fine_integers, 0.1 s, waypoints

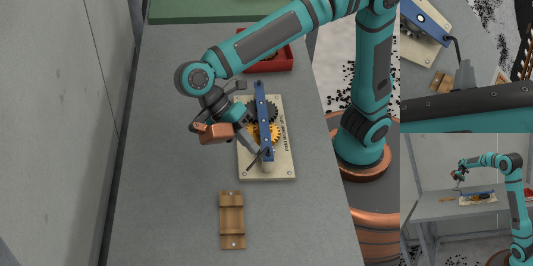R 463 475 143, -66 28 -69, -59 37 72, 0. Camera 469 1198 971, 11 -67 -73, -99 -13 -4
46271,47467,14315,12826,-21795,-8616,0

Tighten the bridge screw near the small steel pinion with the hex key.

46910,47328,12704,12039,-19538,-10649,36
